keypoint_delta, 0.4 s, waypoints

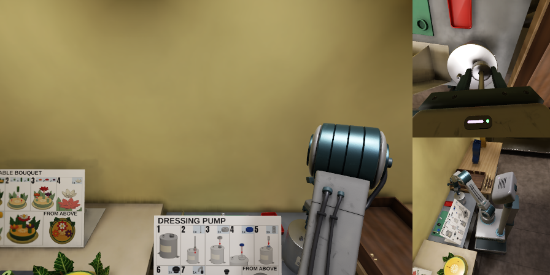R 393 632 483, 0 100 -1, 98 0 21, 45. Base. Camera 813, 0 48 88, 100 0 0

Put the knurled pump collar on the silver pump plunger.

R498501501523501551479500452 B500500500
